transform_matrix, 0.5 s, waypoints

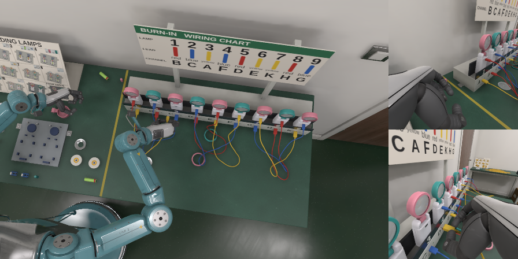R 568 -499 178, 59 -7 -80, -5 -100 6, 1, tips 18 35 106, 18 57 108, 7 45 63. L 612 -123 134, -27 -59 -76, -89 45 -2, 12, tips 17 -28 106, 17 -66 108, 7 -44 74. Base. Camera 244 -617 1357, 24 1 -97, 7 -100 1
right matrix: 0.803 -0.048 0.595 0.568 -0.004 -0.997 -0.075 -0.499 0.597 0.058 -0.800 0.178; gripper: 0.001; thumb: 0.018 0.035 0.106; index: 0.018 0.057 0.108; middle: 0.007 0.045 0.063
left matrix: -0.354 -0.894 -0.274 0.612 -0.673 0.446 -0.590 -0.123 0.650 -0.024 -0.760 0.134; gripper: 0.012; thumb: 0.017 -0.028 0.106; index: 0.017 -0.066 0.108; middle: 0.007 -0.044 0.074
base: 0.000 0.000 0.000

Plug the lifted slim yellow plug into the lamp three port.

right matrix: 0.809 -0.105 0.579 0.591 -0.044 -0.992 -0.119 -0.519 0.587 0.071 -0.807 0.135; gripper: 0.000; thumb: 0.019 0.042 0.102; index: 0.020 0.049 0.103
left matrix: -0.353 -0.894 -0.274 0.612 -0.673 0.446 -0.589 -0.123 0.650 -0.024 -0.760 0.134; thumb: 0.018 -0.028 0.107; index: 0.018 -0.066 0.108
